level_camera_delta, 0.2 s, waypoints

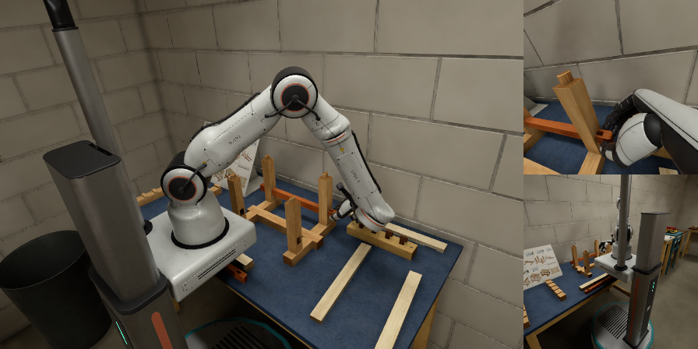R 207 710 958, -52 71 48, 67 -1 74, 20, tips 21 44 177, 34 86 178, 9 86 178, -14 61 80, -31 59 72. Base. Camera 804, -5 47 88, 100 10 0

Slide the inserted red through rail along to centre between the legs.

R500500500500500500516t500492500i500508500m500508500r500498507l500498505 B500500500
